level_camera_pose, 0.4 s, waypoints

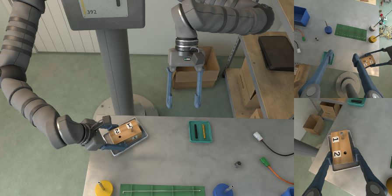R -107 786 354, 54 79 29, 47 1 -88, 72. L 113 589 382, 1 83 -56, -100 0 -1, 70. Camera 819, 0 83 56, 100 0 0
R473697338554579529547501412072 L528647346501583444400500499070

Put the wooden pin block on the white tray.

R472695338553579529547501412076
